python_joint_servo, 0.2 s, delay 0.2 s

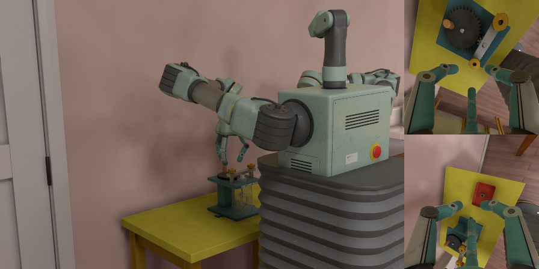R joints 102 68 -94 130 -139 107 48, 453 -343 247, 39 -12 -92, -86 30 -40, 39, tips 0 -28 147, 24 13 146, -24 14 146. L joints 107 10 -106 96 -103 89 -65, 473 -21 219, 4 -1 -100, -53 -85 -2, 57, tips 0 37 146, 31 -18 147, -31 -18 147. Torso joints 393. Base. Camera -829 1146 661, 76 -62 -20, -63 -77 -3
right.servo_j([1.783, 1.187, -1.643, 2.277, -2.433, 1.861, 0.829])
right.gripper.move(0.039)
right.move_thumb(0.000, -0.028, 0.147)
right.move_index(0.024, 0.013, 0.146)
right.move_middle(-0.024, 0.014, 0.146)
left.servo_j([1.869, 0.166, -1.848, 1.675, -1.801, 1.561, -1.141])
left.gripper.move(0.057)
left.move_thumb(0.000, 0.037, 0.146)
left.move_index(0.031, -0.018, 0.147)
left.move_middle(-0.031, -0.018, 0.147)
torso.move(0.393)
base.move(0.000, 0.000, 0.000)

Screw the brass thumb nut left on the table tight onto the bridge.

right.servo_j([1.782, 1.188, -1.643, 2.275, -2.433, 1.859, 0.828])
right.gripper.move(0.040)
right.move_index(0.024, 0.014, 0.146)
right.move_middle(-0.023, 0.014, 0.146)
left.servo_j([1.969, 0.493, -1.884, 2.137, -2.070, 1.459, -0.852])
left.gripper.move(0.060)
left.move_thumb(0.000, 0.038, 0.146)
left.move_index(0.033, -0.019, 0.146)
left.move_middle(-0.033, -0.019, 0.146)
